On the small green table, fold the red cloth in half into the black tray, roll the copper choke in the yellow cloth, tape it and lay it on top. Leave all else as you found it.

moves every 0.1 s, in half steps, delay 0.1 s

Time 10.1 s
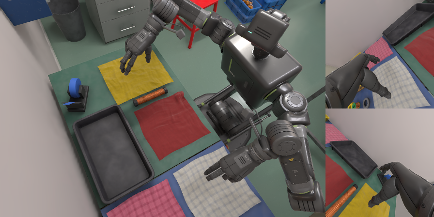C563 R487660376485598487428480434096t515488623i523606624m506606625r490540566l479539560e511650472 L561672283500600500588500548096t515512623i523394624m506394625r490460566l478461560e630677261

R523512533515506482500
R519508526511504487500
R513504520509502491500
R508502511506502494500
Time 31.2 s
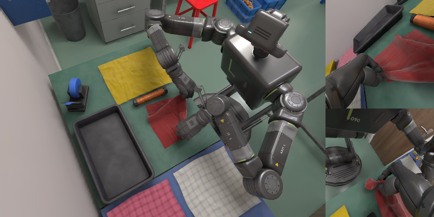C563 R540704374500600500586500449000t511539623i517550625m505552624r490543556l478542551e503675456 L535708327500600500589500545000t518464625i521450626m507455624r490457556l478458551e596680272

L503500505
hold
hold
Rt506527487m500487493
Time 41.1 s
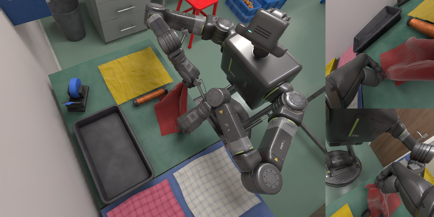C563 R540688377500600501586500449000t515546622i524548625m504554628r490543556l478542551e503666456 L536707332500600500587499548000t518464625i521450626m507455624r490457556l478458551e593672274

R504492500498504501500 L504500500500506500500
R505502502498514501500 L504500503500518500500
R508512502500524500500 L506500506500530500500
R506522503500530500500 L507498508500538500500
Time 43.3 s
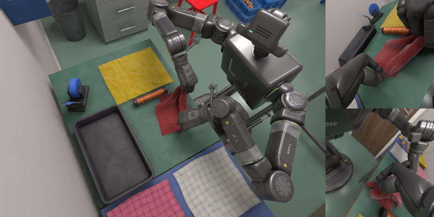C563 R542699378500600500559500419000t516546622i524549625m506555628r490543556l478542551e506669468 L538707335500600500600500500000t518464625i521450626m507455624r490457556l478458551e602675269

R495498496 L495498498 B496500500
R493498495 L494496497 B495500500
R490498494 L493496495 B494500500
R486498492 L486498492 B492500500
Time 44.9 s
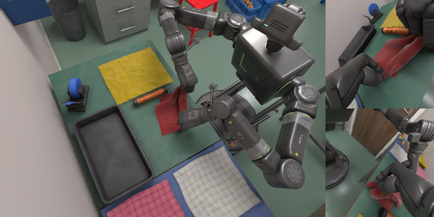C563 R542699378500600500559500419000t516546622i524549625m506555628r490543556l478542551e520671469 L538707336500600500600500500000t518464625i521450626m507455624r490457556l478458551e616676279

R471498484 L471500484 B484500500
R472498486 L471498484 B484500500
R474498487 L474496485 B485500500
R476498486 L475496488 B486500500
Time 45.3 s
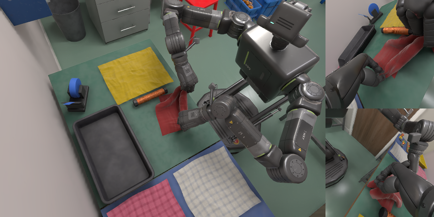C563 R542699378500600500559500419000t516546622i524549625m506555628r490543556l478542551e526671470 L538707336501600500600499500000t518464625i521450626m507455624r490457556l478458551e619676284

R477498487 L477498487 B487500500
R478498489 L480498488 B488500500
R483496489 L483498489 B490500500
R485496490 L485496492 B491500500
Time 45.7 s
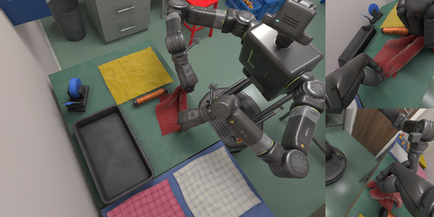C563 R542699378500600500559500419000t516546622i524549625m506555628r490543556l478542551e530671469 L538707336500600500600500500000t518464625i521450626m507455624r490457556l478458551e623676287

R487498493 L487498493 B492500500
R491498496 L490498494 B494500500
R494498497 L493496495 B496500500
Le498494501 B497500500
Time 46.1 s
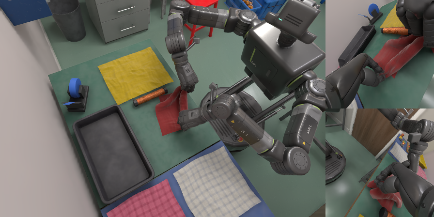C563 R542699378500600500559500419000t516546622i524549625m506555628r490543556l478542551e533671469 L538707336500600500600500500000t518464625i521450626m507455624r490457556l478458551e624676290

R499498498
hold
hold
hold
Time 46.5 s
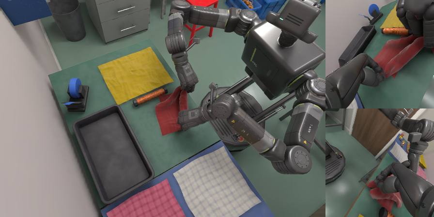C563 R542699378500600500559500419000t516546622i524549625m506555628r490543556l478542551e534671469 L538706336500600500600500500000t518464625i521450626m507455624r490457556l478458551e625675290

R515506506500504500500 L509498509500512500500
R527514512500508500500 L516496516500524500500
R536524519500510500500 L524498523500534500500
R537526521498512501500 L525498525500536500500
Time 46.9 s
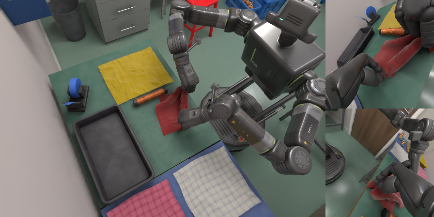C563 R544700379500600500557500418000t516546622i524549625m506555628r490543556l478542551e534672471 L539707337500600500600500493000t518464625i521450626m507455624r490457556l478458551e626676290

R536530519500512500500 L527498529500540500500
R533532519500510500500 L528496530501540502500
R529532516500508500500 L528498530502538499500
R526530513500506500500 L526500527502534499500
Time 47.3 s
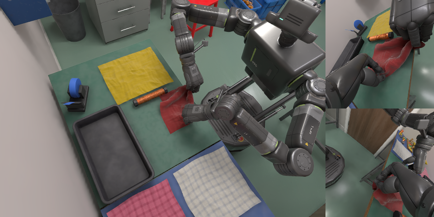C563 R551706382500600500551500414000t516546622i524549625m506555628r490543556l478542551e535674477 L544706343500600500594500467000t518464625i521450626m507455624r490457556l478458551e628678289

R515518508 L518498520500522500500
hold
hold
R503498501
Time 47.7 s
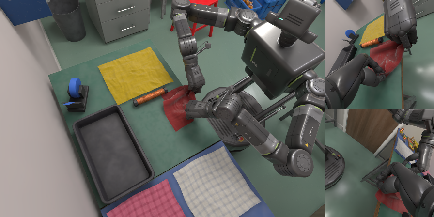C563 R554711384500600500548500412000t516546622i524549625m506555628r490543556l478542551e536676480 L547707346500600500588500452000t518464625i521450626m507455624r490457556l478458551e628679288

hold
R505500502 L503498501
R509502504 L506498503
R513504507 L510498506
R515506508 L512498505
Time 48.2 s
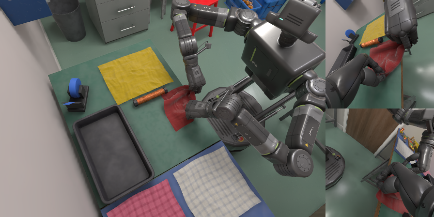C563 R554711384500600500548500413000t516546622i524549625m506555628r490543556l478542551e536676480 L548707347500600500588500452000t518464625i521450626m507455624r490457556l478458551e628679288

R513504507 L509498504
hold
hold
L503498501
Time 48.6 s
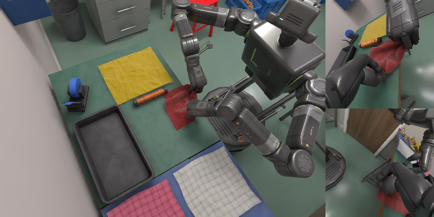C563 R556712386500600500548500412000t516546622i524549625m506555628r490543556l478542551e536677481 L549707347500600500588500453000t518464625i521450626m507455624r490457556l478458551e629679288

hold
R504498500
R508500502 L505496502
R512500505e501494506 L508496502
R513498507 L509496504
R513496507 L509498504
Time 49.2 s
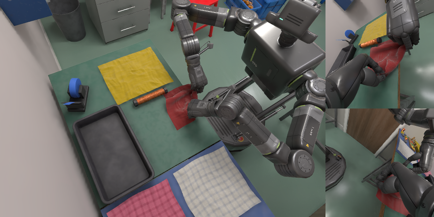C563 R557712386500600500548500412000t516546622i524549625m506555628r490543556l478542551e536677482 L550707348500600500588500453000t518464625i521450626m507455624r490457556l478458551e629679288

hold
hold
R505498502 L503498501
hold
hold
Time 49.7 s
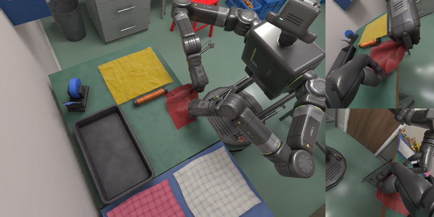C563 R558712387500600500548500412000t516546622i524549625m506555628r490543556l478542551e537676482 L551707348500600500588500453000t518464625i521450626m507455624r490457556l478458551e630679288

R508498502 L505496502
R512498505 L506496503
R515498506 L509498504
R515498506 L509498504
hold
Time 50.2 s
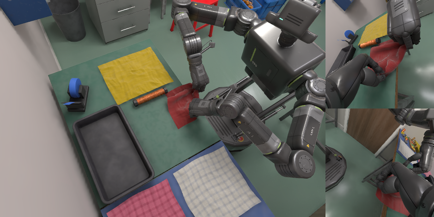C563 R559712387500600500548500412000t516546622i524549625m506555628r490543556l478542551e537676483 L551707349500600500588500453000t518464625i521450626m507455624r490457556l478458551e630679288

hold
hold
R511500503 L504498503e502494499
R515500506 L506498503
R515498508 L509496504
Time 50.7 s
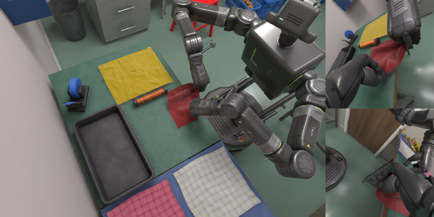C563 R560712388500600500548500412000t516546622i524549625m506554627r490543556l478542551e537676483 L552707349500600500588500453000t518464625i521450626m507455624r490457556l478458551e630678287

R515498508 L509496504
hold
hold
hold
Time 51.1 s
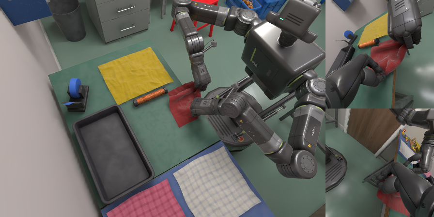C563 R561712388499600500548500412000t516546622i524549625m506554627r490543556l478542551e537676484 L553707350500600500588500453000t518464625i521450626m507455624r490457556l478458551e631678287

R516498505 L506498503
R521498509 L510498506
L509498504
R515500506
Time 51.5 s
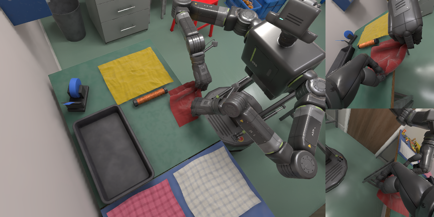C563 R562712389499600500548500412000t516546622i524549625m506554627r490543556l478542551e537676485 L554707350500600500588500453000t518464625i521450626m507455624r490457556l478458551e631678287

hold
hold
R511498503
R515498506 L505496502
R518498508 L509496504
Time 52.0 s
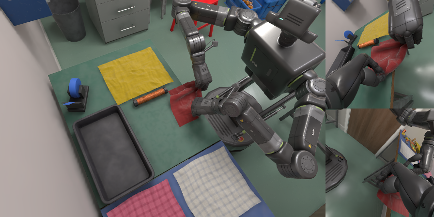C563 R562712389499600500548500412000t516546622i524549625m506554627r490543556l478542551e538676485 L554707350500600500588500453000t518464625i521450626m507455624r490457556l478458551e631678287

R520498507 L509496504
L506498503
hold
hold
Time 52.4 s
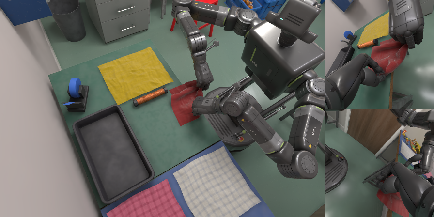C563 R564712390499600500548500412000t516546622i524549625m506554627r490543556l478542551e538676485 L555707351500600500588500453000t518464625i521450626m507455624r490457556l478458551e631678287

hold
R515500508 L504496507
R522500511 L506496511
L506496511
hold
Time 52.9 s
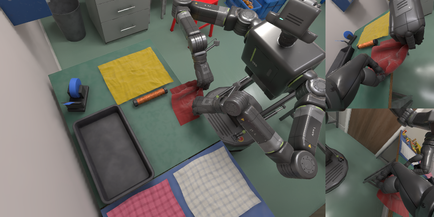C563 R565712390499600500548500412000t516546622i524549625m506554627r490543556l478542551e538676486 L555707352500600500588500453000t518464625i521450626m507455624r490457556l478458551e631678287

hold
L503498501
hold
R516498505 L505498502
R521498509 L509498504
R524498510m499483490 L509498504
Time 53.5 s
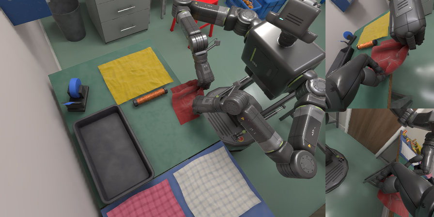C563 R565712391499600500548500412000t516546622i524549625m506554627r490543556l478542551e538676486 L555707352500600500588500453000t518464625i521450626m507455624r490457556l478458551e631678287

L506496503
hold
hold
hold
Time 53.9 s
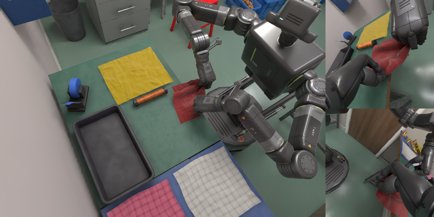C563 R567712392499600500548500412000t516545622i524549625m506553627r490543556l478542551e538676487 L556707353500600500588500453000t518464625i521450626m507455624r490457556l478458551e631678287

R515500506 L505498502
R521498509 L509498504
R521498509 L509498504
hold
hold
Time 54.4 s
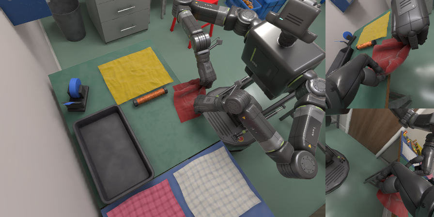C563 R568712392499600500548500412000t516546622i524549625m506553627r490543556l478542551e538676487 L557707353500600500588500453000t518464625i521450626m507455624r490457556l478458551e631678287

hold
hold
hold
R502498499
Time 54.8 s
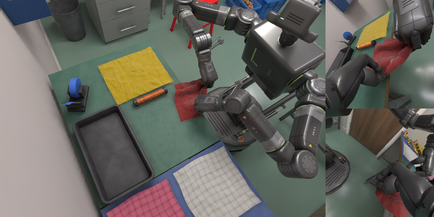C563 R570712393500600500548500413000t517546622i524549625m506554627r490543556l478542551e539676487 L557707353500600500588500453000t518464625i521450626m507455624r490457556l478458551e631678287

R502498499
L502498499
hold
R502498499
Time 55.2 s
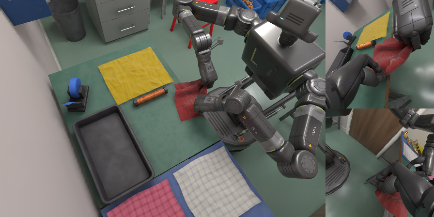C563 R569712393500600500548500412000t517546622i524549625m506554627r490543556l478542551e538676487 L557707353500600500588500453000t518464625i521450626m507455624r490457556l478458551e631678287

hold
hold
R494480494 L502486492500494500500
R485460485 L507472483500486500500
R478436476500498500500 L509456470500478500500
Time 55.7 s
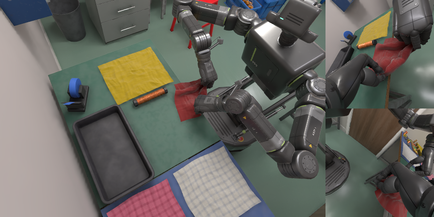C563 R569710392500600500548500413000t517546622i524549625m506554627r490543556l478542551e538675486 L557706352500600500589500455000t518464625i521450626m507455624r490457556l478458551e631678287

R469422469e486464462 L509448463500472500500
R465414465499496503500e487456455 L507444458500470500500
R460416465 L502444458501470502500
R457420462497498506500 L492446456500470504500
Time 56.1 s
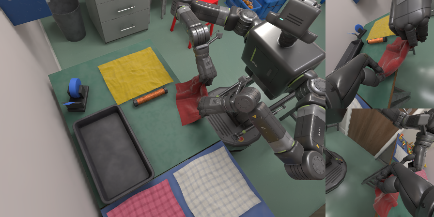C563 R562695386499600500550500413000t517546622i524549625m506554627r490543556l478542551e536669480 L558696345500600500596500472000t518464625i521450626m507455624r490457556l478458551e634673285

R448428460494500510500 L485452456500472504500
R443434458493500513500 L476456456500472504500
R440438457492500514500 L469458455498474505500e496476502
R439442456491500516500 L465460457499474507500e492474507
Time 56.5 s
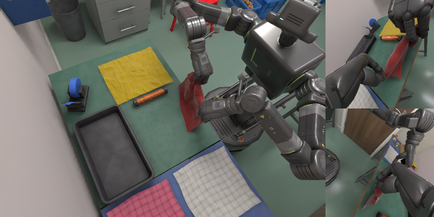C563 R553683378494600497550500414000t517546622i524549625m506554627r490543556l478542551e534663471 L556688337497600500599503489000t518464625i521450626m507455624r490457556l478458551e636668284

R438442457491500516500 L464460456499476507500
R436444458491500516500 L463462457499476507500
R433450457491500516500e502472453 L460466456499476507500
R428458455491500516500e503478455 L455472459499478507500
